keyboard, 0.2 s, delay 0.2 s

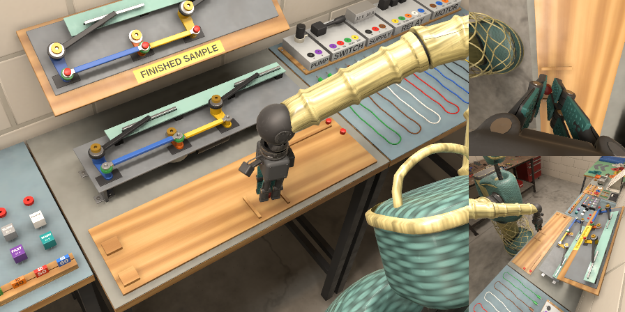R 112 1029 801, 0 100 0, -26 0 97, 13. Camera 1120, 2 75 66, 100 -3 0

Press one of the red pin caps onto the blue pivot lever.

> a35 r20 w4 e4 x13
